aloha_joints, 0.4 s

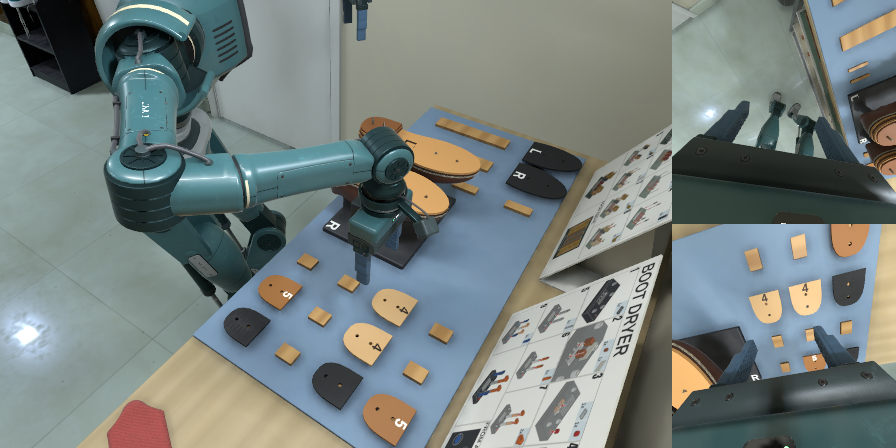R joints 98 79 -104 104 -90 83 -121, 409 -424 172, 1 0 -100, -56 -83 -1, 80. L joints 108 59 -95 121 -77 94 -100, 378 230 280, 1 1 -100, 30 -95 0, 92. Torso joints 431. Base. Camera 348 -972 786, -1 72 -70, 100 1 0
[1.885, 1.026, -1.652, 2.113, -1.349, 1.649, -1.752, 0.84, 1.710, 1.383, -1.813, 1.813, -1.574, 1.454, -2.117, 0.72, 0.431, 0.000, 0.000, 0.000]

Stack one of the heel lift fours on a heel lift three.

[1.882, 1.027, -1.654, 2.114, -1.353, 1.647, -1.752, 0.84, 1.617, 1.407, -1.925, 1.645, -1.592, 1.254, -2.303, 0.72, 0.433, 0.000, 0.000, 0.000]
